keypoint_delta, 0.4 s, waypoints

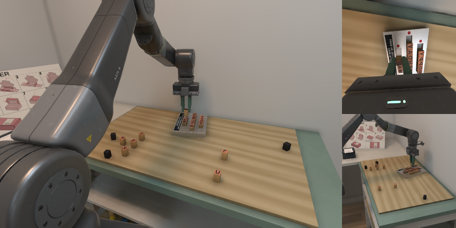R 57 340 814, 0 100 0, 98 0 -20, 17. Camera 423, -2 41 91, 100 4 0

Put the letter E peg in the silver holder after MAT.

R501504500517499496484499503
